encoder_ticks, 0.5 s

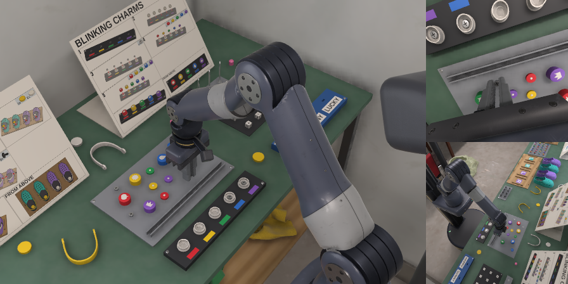R joints 11 49 80 0 52 -11, 548 -96 847, -1 1 -100, 0 100 1, 10. Torso joints 490. Base. Camera -52 570 1874, 43 -55 -71, -79 -62 0
2176,2609,2953,2051,2638,1919,10,490,0,0,2048

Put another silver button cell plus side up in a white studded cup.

2152,2486,3195,2052,2519,1941,7,490,0,0,2048
